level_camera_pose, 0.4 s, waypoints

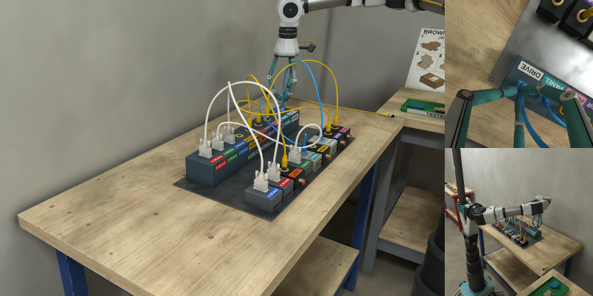R 214 410 1338, 0 100 0, -57 0 -82, 8, tips 0 -10 199, 9 6 200, -9 6 200. Base. Camera 532, 0 41 91, 100 0 0
R553602584500600500443500418008t500500500i500500500m500500500 B500500500

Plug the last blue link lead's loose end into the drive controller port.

R553603584500600500443500418006i499499499m500499499
